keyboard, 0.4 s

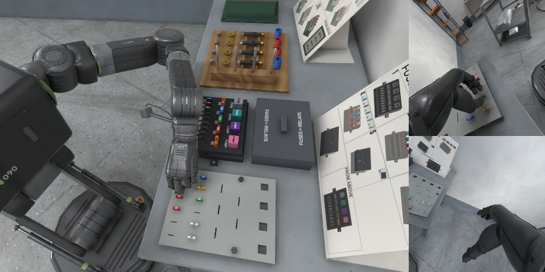R -283 334 26, 0 100 0, 90 0 -43, 96, tips 15 -12 123, 21 106 124, 4 106 125, -13 107 122, -28 104 102. L -103 624 306, 0 100 -7, 17 7 98, 13, tips 15 -32 124, 24 -61 126, 6 -60 125, -10 -41 66, -21 -39 59. Base. Camera 655, -5 81 59, 100 6 0

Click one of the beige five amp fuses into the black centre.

L> f11 x9 thumb 0 -4 0 index -1 6 -1 middle 0 5 0
